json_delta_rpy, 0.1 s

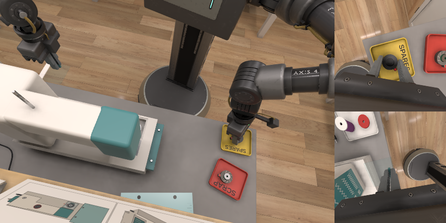R 509 -294 143, 0 0 -100, -97 -23 0, 5. L 408 358 22, 8 33 -94, 97 -25 0, 40. Camera 731 165 657, -42 -12 -90, -43 90 8

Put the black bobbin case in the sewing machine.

{"right": {"grip": 0.00}, "left": {"position": {"x": 0.0, "y": -1.0, "z": 12.5}, "grip": 0.01}}
